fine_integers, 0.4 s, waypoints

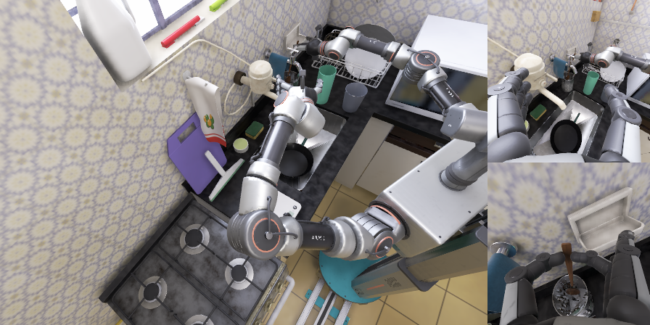R 940 -192 307, 94 20 -29, 12 -95 -27, 7, tips 0 -14 129, 23 84 143, 0 10 131, -23 78 145. L 558 132 489, 79 -55 -26, -57 -82 0, 121, tips 0 70 145, 23 -69 147, 0 -69 147, -23 -69 147. Base. Camera 62 607 1070, 49 -22 -84, -53 -84 -9
93956,-19180,30654,-23078,864,-16612,693,0,-1447,12925,2303,8404,14308,0,1016,13088,-2303,7771,14528,55763,13198,48919,21377,-6695,16323,12130,0,7003,14516,2303,-6896,14670,0,-6897,14670,-2303,-6898,14670,0,0,0

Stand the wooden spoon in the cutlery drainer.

93976,-19158,25495,-23445,868,-16057,0,0,-928,12588,2303,8888,13929,0,162,12592,-2303,7814,14504,55749,13235,48896,21373,-6691,16325,12148,0,7072,14537,2303,-6916,14681,0,-6917,14681,-2303,-6917,14681,-3,9,-1
